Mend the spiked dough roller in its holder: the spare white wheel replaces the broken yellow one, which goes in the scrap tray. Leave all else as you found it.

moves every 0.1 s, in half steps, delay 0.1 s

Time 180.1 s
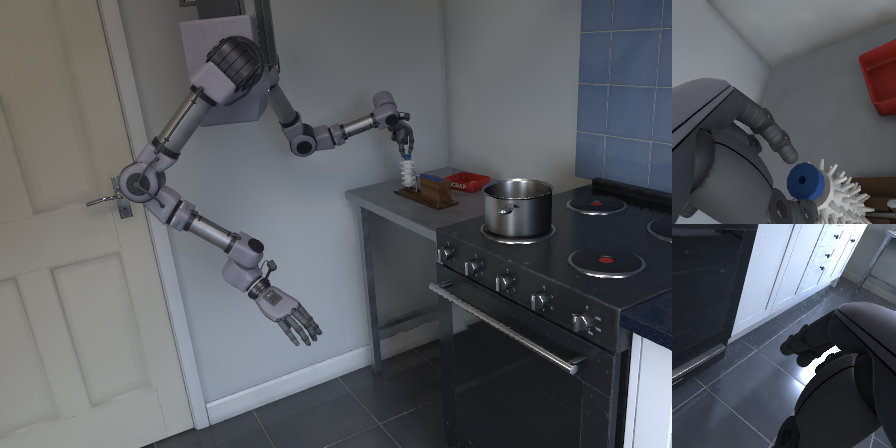C519 R456682564531595510567485427096t515488623i526605624m505606625r484606622l460602603e374575570 L552615764500600500444500417025t518481625i523427626m505456566r488458558l473461553e460589729

L459460466484488481500t498510500i501490500m500500506r500501505l500501504
L446464455480484476500t499506500m500501505r500501504l500500503
L441468451477484474500t499503500r500501504
L445472453480486478500l500500501
L458478464484490483500
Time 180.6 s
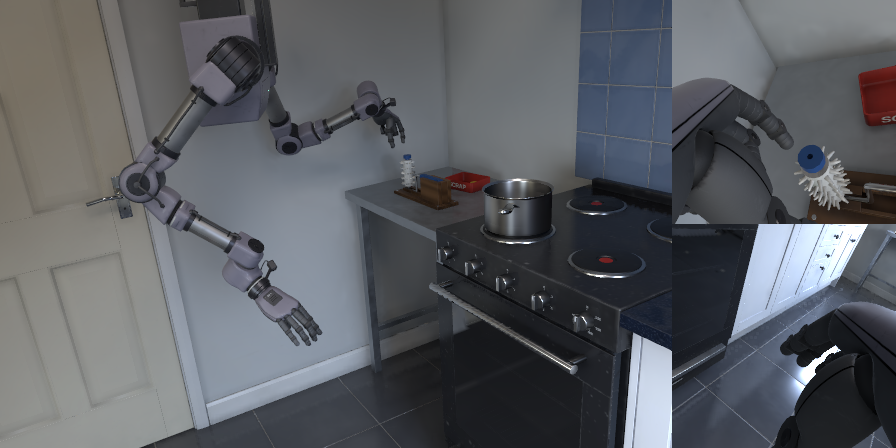C519 R456682564531595510567485427096t515488623i526605624m505606625r484606622l460602603e374575569 L541605754520597486454497411041t515492625i524415626m505457574r489459565l473462559e441588738

L474486474489492487500
L487492485493496493500
hold
L500500500498500500500
hold
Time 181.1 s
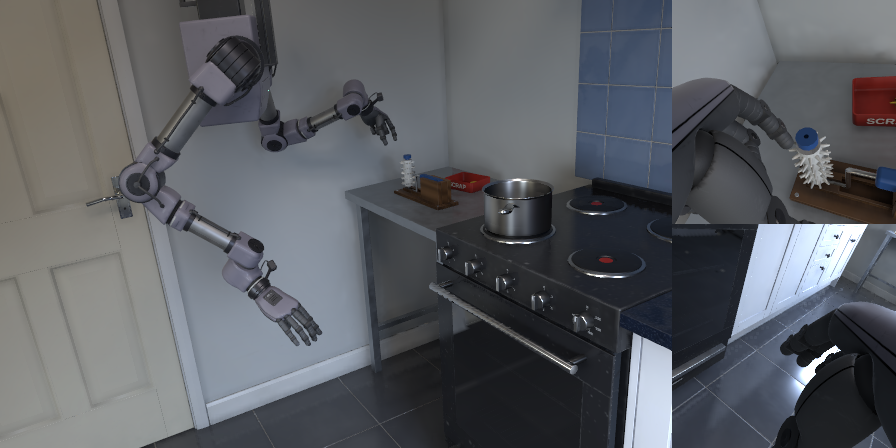C519 R456682564531595510567485427096t515488623i526605624m505606625r484606622l460602603e374575570 L536602749528594481457494410041t515492625i524415626m505457574r489460566l473462559e435586742

hold
hold
hold
hold
hold
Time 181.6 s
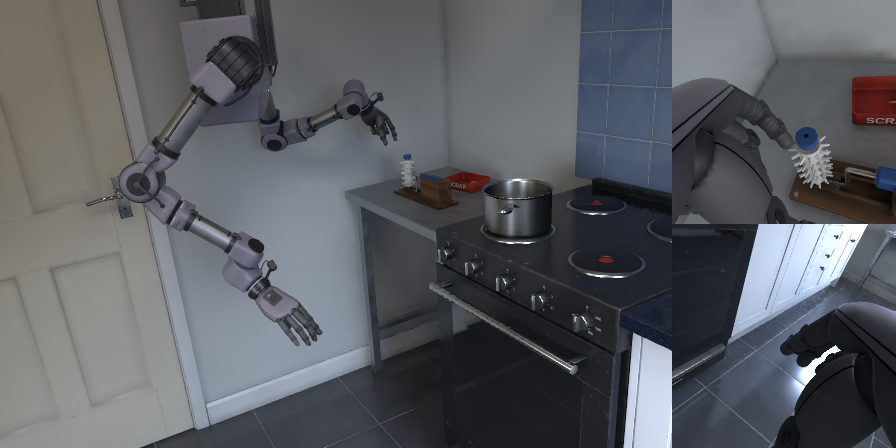C519 R456682564531595510567485427096t515488623i526605624m505606625r484606622l460602603e374575570 L536602749528594481458494410041t515492625i524415626m505457574r489460566l473462559e435586742

hold
hold
hold
hold
hold
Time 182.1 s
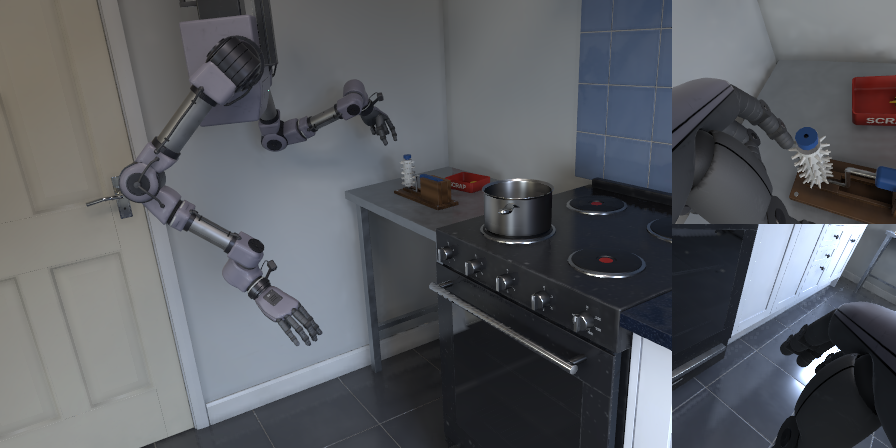C519 R456682564531595510567485427096t515488623i526605624m505606625r484606622l460602603e374575570 L536602749528594481458494410041t515492625i524415626m505457574r489460566l473462559e435586742

done
